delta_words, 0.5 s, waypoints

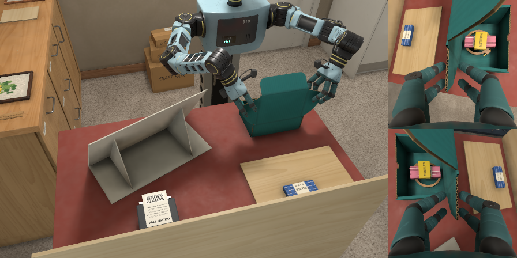R 193 815 881, 53 84 -10, 14 -20 -97, 22, tips 19 -19 130, 19 19 131, -19 19 131, -19 -19 131. L 447 817 943, -42 84 -34, -34 20 92, 22, tips 19 19 131, 19 -19 131, -19 -19 131, -19 19 131. Base. Camera 975, 0 72 69, 100 0 0

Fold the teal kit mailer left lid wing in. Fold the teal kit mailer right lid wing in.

R right 1 down 1 away 1 tipaway 0 close 8t500504500i500496500m500496500r500504500 L left 1 down 1 tipaway 0 close 10t500495500i500505500m500504500r500495500 B500500500
